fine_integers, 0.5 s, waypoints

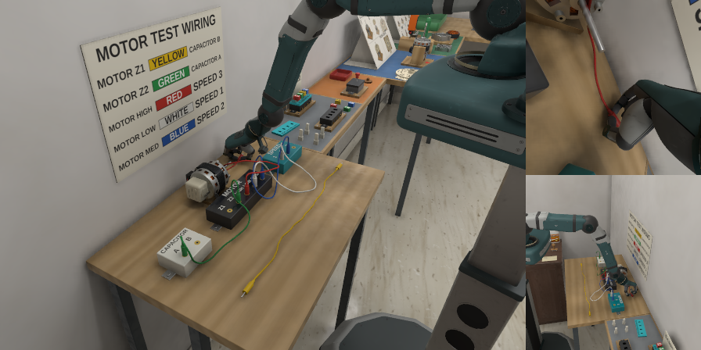R 668 85 839, 16 -27 -95, 86 51 0, 0, tips 18 35 106, 19 57 107, 7 44 66. Camera -113 794 1492, 57 -60 -56, -72 -69 0
66808,8469,83864,14204,24833,-2250,31,1767,3514,10552,1854,5733,10688,651,4357,6577

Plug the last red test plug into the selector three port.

66496,8071,90568,15807,24100,-1042,0,1853,4036,10356,1951,5237,10596,652,4458,6288
